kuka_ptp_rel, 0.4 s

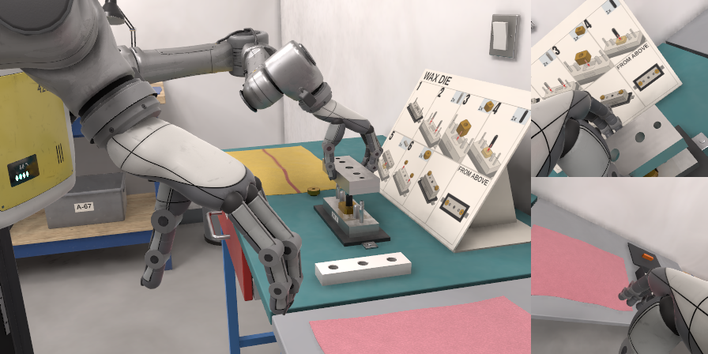R joints 72 94 -59 102 -95 65 -147, 601 -403 1051, 0 0 -100, 100 -5 0, 104, tips 9 -10 133, 25 112 135, 7 113 135, -11 113 131. L joints 79 60 -75 119 54 -91 102, 665 202 962, 0 0 -100, -91 -42 0, 52, tips 13 -16 134, 25 -84 135, 7 -84 135, -11 -85 131. Torso joints 641. Base. Camera 749 -801 1278, -23 92 -31, 97 23 -4

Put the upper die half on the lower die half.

R: PTP_REL {A1 -0.30, A2 0.03, A3 -0.11, A4 0.04, A5 -0.10, A6 -0.39, A7 0.03}
L: PTP_REL {A1 -0.60, A2 -0.65, A3 -0.88, A4 -0.26, A5 -1.13, A6 0.47, A7 0.68}
L: GRIP(37.4)
SET_torso({t1 2.5})
